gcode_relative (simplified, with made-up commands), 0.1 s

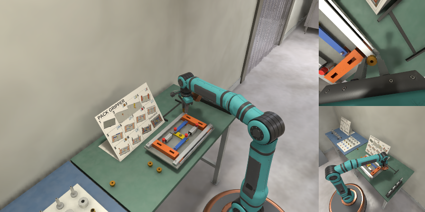R 636 -181 108, 0 0 -100, 88 -47 0, 28. Base. Camera -21 850 1130, 50 -59 -63, -77 -63 -2

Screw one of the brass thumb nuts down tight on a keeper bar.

G91 G1 X-0.1 Y-0.3 Z0.0 A0.0 B0.0 C-11.9 S21.4
